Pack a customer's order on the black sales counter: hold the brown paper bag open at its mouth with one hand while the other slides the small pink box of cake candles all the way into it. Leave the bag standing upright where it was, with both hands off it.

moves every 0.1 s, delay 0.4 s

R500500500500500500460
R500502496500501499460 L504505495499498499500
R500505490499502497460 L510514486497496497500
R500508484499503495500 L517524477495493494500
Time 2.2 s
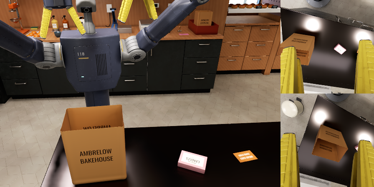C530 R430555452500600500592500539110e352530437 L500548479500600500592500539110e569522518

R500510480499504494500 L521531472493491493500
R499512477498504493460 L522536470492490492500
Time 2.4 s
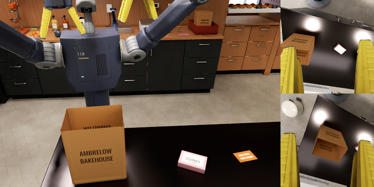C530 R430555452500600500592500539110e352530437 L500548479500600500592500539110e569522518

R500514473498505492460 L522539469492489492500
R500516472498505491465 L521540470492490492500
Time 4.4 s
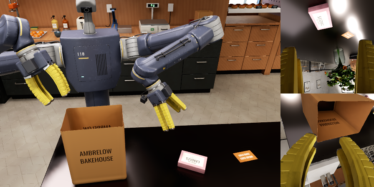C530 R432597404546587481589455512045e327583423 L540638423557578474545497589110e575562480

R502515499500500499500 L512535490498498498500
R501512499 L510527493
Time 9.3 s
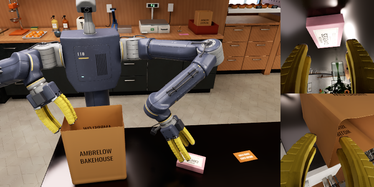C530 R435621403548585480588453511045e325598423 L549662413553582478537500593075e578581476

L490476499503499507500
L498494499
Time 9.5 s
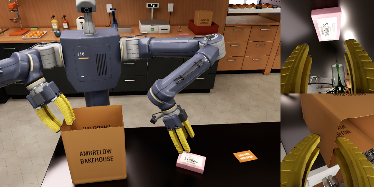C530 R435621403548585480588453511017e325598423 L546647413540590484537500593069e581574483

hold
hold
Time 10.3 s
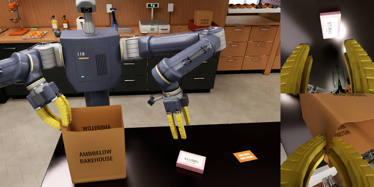C530 R435621403548585480588453511000e325598423 L542635413530595489535500594069e581569484

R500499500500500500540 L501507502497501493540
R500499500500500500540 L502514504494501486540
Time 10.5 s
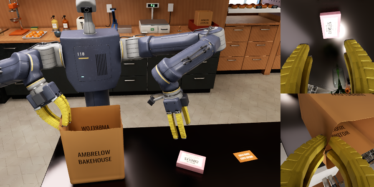C530 R435621403548585480588453511000e325598423 L542635413530595489535500594069e581569484

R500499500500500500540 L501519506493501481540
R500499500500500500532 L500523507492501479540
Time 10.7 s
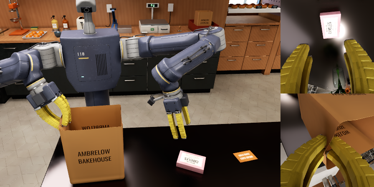C530 R435621403548585480588453511000e325598423 L542635413530595489535500594069e580569484

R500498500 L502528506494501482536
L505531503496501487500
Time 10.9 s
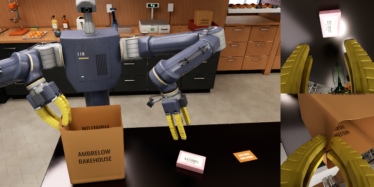C530 R435621403548585480588453511013e325598423 L542638414539591484536501593069e579569482

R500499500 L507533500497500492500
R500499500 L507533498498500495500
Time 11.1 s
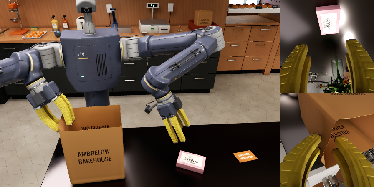C530 R435621403548585480588453511040e325598423 L542643415553582479537501593086e576568478

L508529498499500497500
L508525497
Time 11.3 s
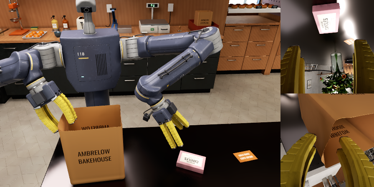C530 R435621403548585480588453511046e325598423 L543650416560576476537500593110e573569474

L507520498e504517499
L505515499
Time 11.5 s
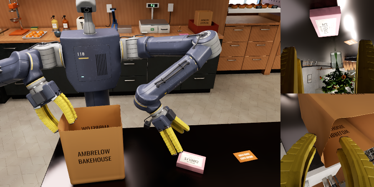C530 R435621403548585480588453511046e325598423 L544655416563573475537500593110e572571473

L502507499
hold
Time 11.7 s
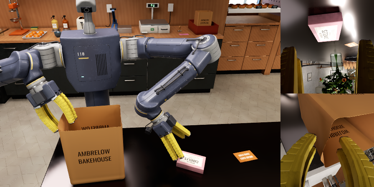C530 R435620403548585480588453511046e325598423 L546663415565572474537500593110e571577470

L500500500
hold
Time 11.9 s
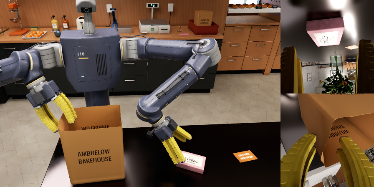C530 R435620403548585480588453511046e325598423 L548666415564572475537500593110e572580470

R500498500
R500488500
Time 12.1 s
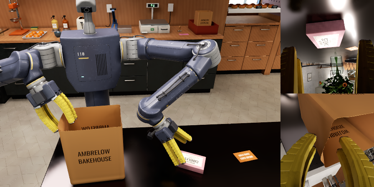C530 R435620403548585480588453511046e325598423 L548667414564572474537500593110e572580470

R499477500
R499469500
R498466500
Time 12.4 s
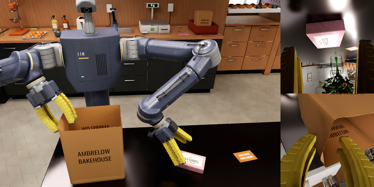C530 R435620403548585480588453511046e325598423 L548667415564572474537500593110e572580470

R496469499
R494477499
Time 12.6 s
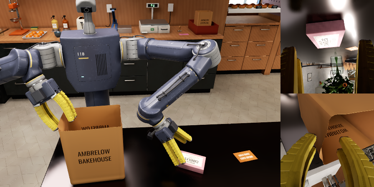C530 R435615403548585480588453511046e326595422 L548667415564572474537500593110e572580470

R494498499
R497517499
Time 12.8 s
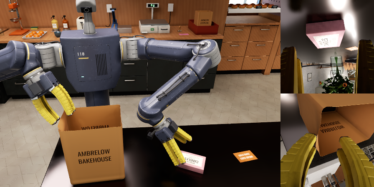C530 R435610403548585480588453511046e326592422 L548667415564572474537500593110e572580470

R499523499
R499518500
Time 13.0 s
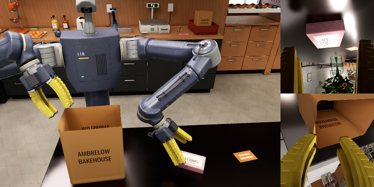C530 R433603403548585480588453511046e326587423 L548667415564572474537500593110e572580470

R500509501
hold
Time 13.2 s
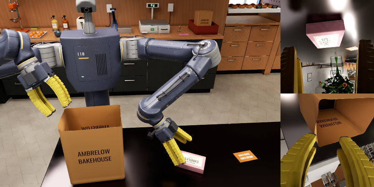C530 R432606402548585480588453511046e325589423 L548667415564572474537500593110e572580470

hold
hold
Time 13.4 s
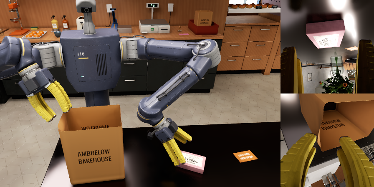C530 R432609402548585480588453511046e324590423 L548667415564572474537500593110e572580470

hold
R500502500 L501502499
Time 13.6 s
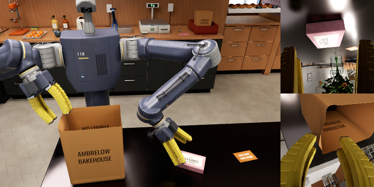C530 R432611403548585480588453511046e324592424 L548667415564572474537500593110e572580470

R500504500 L501504499
R500506500 L501505500
R500506500 L502505500
R500506500 L502505499
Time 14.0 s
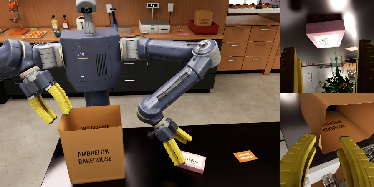C530 R432611403548585480588453511046e324592424 L548667415564572474537500593110e572580470

R500506500 L502505499
R500506500 L501505499
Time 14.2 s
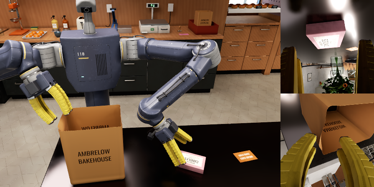C530 R432612403548585480588453511046e324593424 L548668414564572474537500593110e572581470

R500506500501501500500 L501505500
R500506500 L501505500
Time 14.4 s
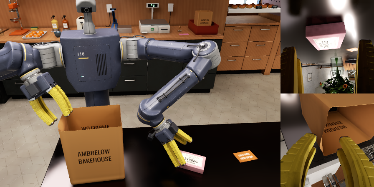C530 R432613403548585480588453511046e324593424 L549669414564572474537500593110e572582470

R500506500500500500500 L501504500
R500506501 L501504500
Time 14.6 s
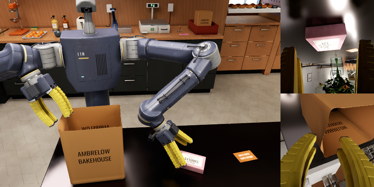C530 R432614403548585480588453511046e323594424 L549670414564572474537500593110e572583470

R500506500 L500505499
R500506500 L500505499
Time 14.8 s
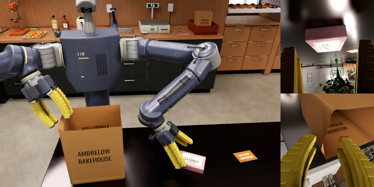C530 R432616402548585480588453510046e323595424 L549671414564572474537500593110e572584470

R500506500 L500505500
R500506500 L501505500
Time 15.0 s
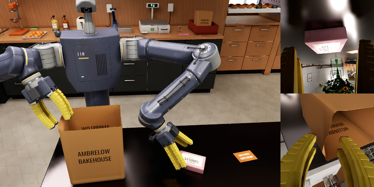C530 R432617403548585480588453510046e323596424 L549672414564572474537500593110e573584470

R500505500 L501505500
R500504500
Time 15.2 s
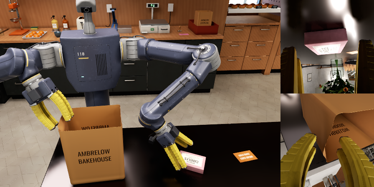C530 R432618403548585480588453510046e323596424 L549673414564572474537500593110e572585469

L500501500
hold
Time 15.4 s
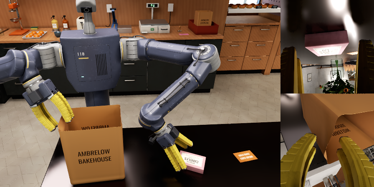C530 R432620403548585480588453510046e323597424 L549674414564572474537500593110e572586469

hold
hold
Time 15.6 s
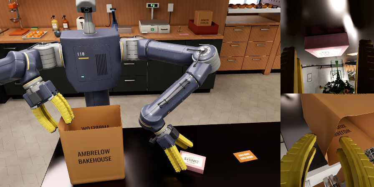C530 R432621403548585480588453510046e323598424 L550675414564572474537500593110e572586469

L500500500500500499460
L500500500500500499460
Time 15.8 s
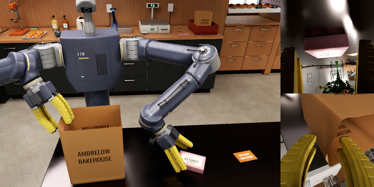C530 R432621403548585480588453510046e323598424 L550675414564572474537500593110e572586469

L500500500500500500460
hold
hold
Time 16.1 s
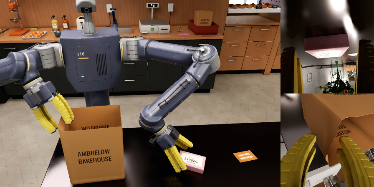C530 R432621403548585480588453510046e323598424 L550675414565572474537500593110e572586469

L500500500500500500466
hold
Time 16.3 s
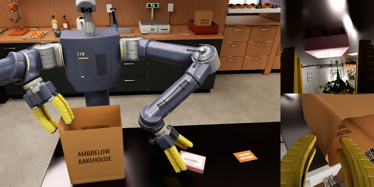C530 R432621403548585480588453510046e323598424 L550675414565572474537500593110e572586469

hold
hold
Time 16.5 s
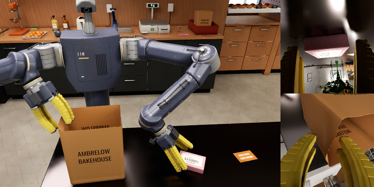C530 R432621403548585480588453510046e323598424 L550675414565572474537500593090e572586469

hold
hold
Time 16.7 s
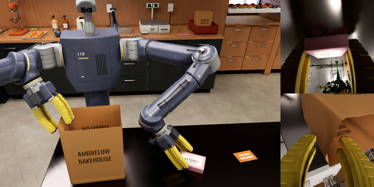C530 R432621403548585480588453510046e323598424 L550675414565572474537500593072e572586469

hold
R500501500500500500460 L499486500501501505500
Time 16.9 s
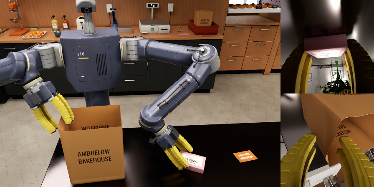C530 R432621403548585480588453510046e323598424 L550675414565572474537500593071e572586469

R500501500500500500460 L497471500503501510500
R500501501500500500460 L495458500505500514500
L492451500506499516500e517479525
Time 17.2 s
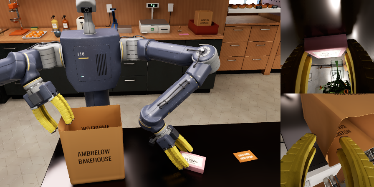C530 R432621403548585480588453510046e323598424 L550675414565572474537500593071e572586469

R500501499500500500464 L489447499506499516500e512479522
R500500500 L486446499506499516500e507479516
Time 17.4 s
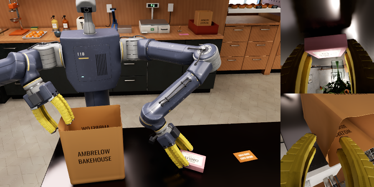C530 R432621403548585480588453510045e323598424 L549669414559577475538500593071e575583473

R500500500 L482447499506498515500
L479448499505498514500
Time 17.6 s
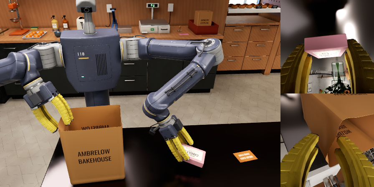C530 R432621403548585480588453510024e323598424 L547659414550584479537501593071e579578478

L476450498504498512500
L472452497504497511500
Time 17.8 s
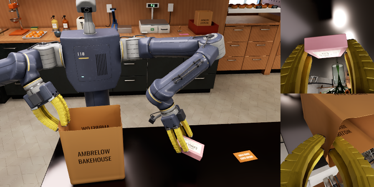C530 R432621403548585480588453510000e323598424 L545647414540590483537501593071e581574482

R500501500 L469454498504497511500
R500502500 L467455498503496510500
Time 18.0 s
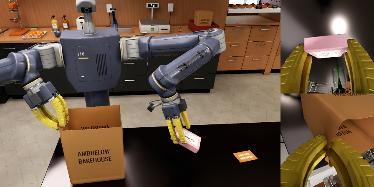C530 R432621403548585480588453510000e323598424 L540636414530595487535501594071e580569484

R500502500 L464458497503496509500
L461461496503495508500
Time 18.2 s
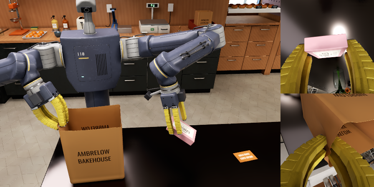C530 R433621403548585480588453510000e323598424 L534626413522597491533501594071e578564483

R500501500 L458464496502495507500
L456466497501494506500
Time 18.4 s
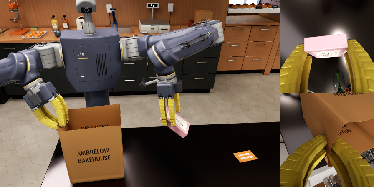C530 R433622403548585480588453510000e323598424 L527616413515599494530502595071e575560481

L453470497501493506500
L451474496501492505500
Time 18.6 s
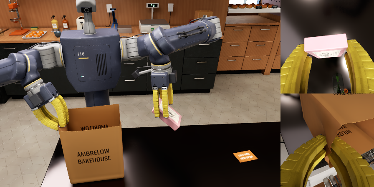C530 R432622403548585480588453510000e323598424 L519607412509600496527501596071e570556478

L450479495501491504500e469494478
L448484495501491504500
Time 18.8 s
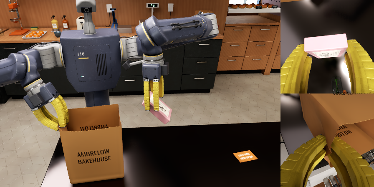C530 R433622403548585480588453510000e323598424 L509599411505600498523501597071e565552475

L448492495500490503500
L449498496500489503500
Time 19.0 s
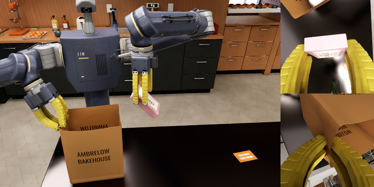C530 R433622403548585480588453510000e323598424 L499594411501600499517501599071e558549471

L456504496500489502500
L465508496500490502500
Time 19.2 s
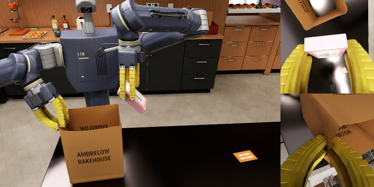C530 R433622403548585480588453510000e323598424 L487590410499600500510500600071e551549466

L474509497500493502500
R500500500 L482508499499495501500
